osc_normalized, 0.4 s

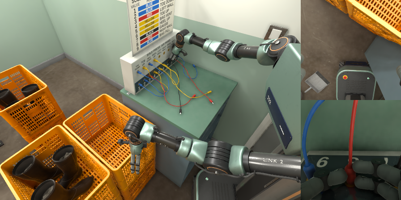R 516 -735 72, 21 -23 -95, 49 87 -11, 7, tips 0 -13 129, 12 10 130, -12 12 131. L 613 85 48, 0 0 -100, 0 -100 0, 126, tips 0 75 145, 12 -74 147, -12 -74 147. Base. Camera 480 444 823, 13 -68 -72, -98 -17 -2

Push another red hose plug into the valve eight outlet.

[-0.061, 0.028, -0.008, 0.000, 0.000, 0.000, 0.87, 0.000, -0.119, 0.077, 0.000, 0.097, 0.056, 0.000, 0.113, 0.064, 0.004, -0.003, -0.003, 0.000, 0.000, 0.000, -1.00, 0.000, 0.000, 0.000, 0.000, 0.000, 0.000, 0.000, 0.000, 0.000, 0.002, -0.001, 0.001]
